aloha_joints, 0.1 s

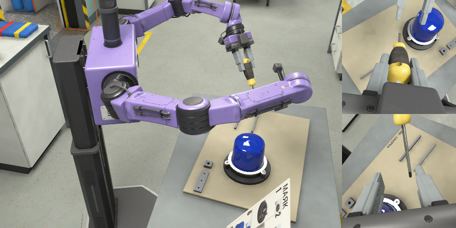R joints 107 45 72 68 114 108 -125, 560 -200 1082, -24 67 -70, 94 34 0, 50. L joints 105 28 94 93 -54 -69 15, 532 -65 1149, 22 -62 -75, -94 -34 0, 32. Torso joints 752. Base. Camera 172 -1237 1864, 5 79 -61, 100 -9 -3
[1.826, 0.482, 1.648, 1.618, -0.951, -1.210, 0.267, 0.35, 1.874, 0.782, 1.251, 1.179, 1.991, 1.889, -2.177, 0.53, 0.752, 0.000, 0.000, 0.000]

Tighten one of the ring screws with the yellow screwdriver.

[1.842, 0.497, 1.657, 1.613, -0.919, -1.234, 0.258, 0.00, 1.873, 0.781, 1.251, 1.179, 1.991, 1.889, -2.177, 0.53, 0.752, 0.000, 0.000, 0.000]
